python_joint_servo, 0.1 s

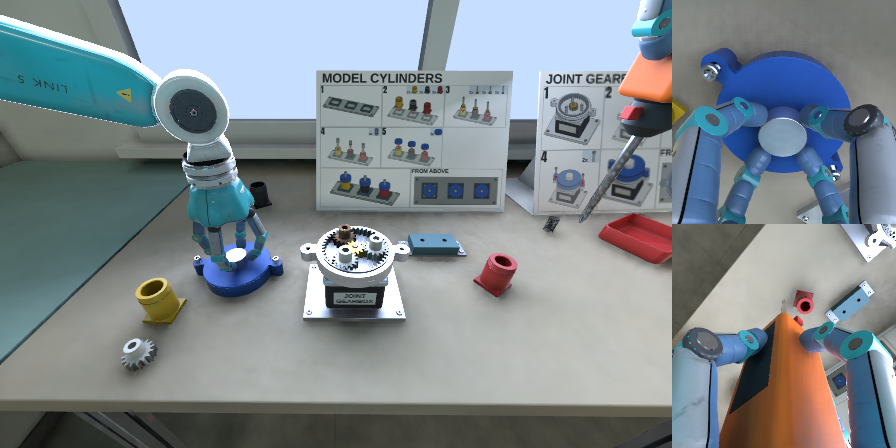R joints 84 70 -63 121 105 -95 71, 374 -243 1164, 0 0 -100, 100 0 0, 35, tips 0 -24 122, 23 0 122, 0 24 122, -25 0 122. L joints 71 38 -86 87 -101 71 64, 465 158 892, -1 1 -100, 100 0 -1, 34, tips 0 24 123, 25 0 124, 0 -23 123, -23 0 123. Torso joints 550. Base. Head 0 35. Camera 165 0 1160, 82 0 -58, 0 -100 0
right.servo_j([1.471, 1.224, -1.094, 2.114, 1.833, -1.660, 1.233])
right.gripper.move(0.035)
right.move_thumb(0.000, -0.024, 0.122)
right.move_index(0.023, 0.000, 0.122)
right.move_middle(0.000, 0.024, 0.122)
right.move_ring(-0.025, 0.000, 0.122)
left.servo_j([1.232, 0.664, -1.506, 1.516, -1.755, 1.232, 1.124])
left.gripper.move(0.034)
left.move_thumb(0.000, 0.024, 0.123)
left.move_index(0.025, 0.000, 0.124)
left.move_middle(0.000, -0.023, 0.123)
left.move_ring(-0.023, 0.000, 0.123)
torso.move(0.550)
base.move(0.000, 0.000, 0.000)
head.move(0.001, 0.613)

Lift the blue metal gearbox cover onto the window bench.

right.servo_j([1.473, 1.225, -1.093, 2.114, 1.835, -1.662, 1.234])
right.gripper.move(0.020)
right.move_thumb(0.000, 0.002, 0.108)
right.move_index(-0.012, 0.000, 0.098)
right.move_middle(0.000, -0.012, 0.098)
right.move_ring(0.012, 0.000, 0.099)
left.servo_j([1.266, 0.695, -1.485, 1.564, -1.726, 1.269, 1.138])
left.gripper.move(0.042)
left.move_thumb(0.000, 0.028, 0.123)
left.move_index(0.028, 0.000, 0.124)
left.move_middle(0.000, -0.028, 0.123)
left.move_ring(-0.027, 0.000, 0.123)
head.move(0.004, 0.612)
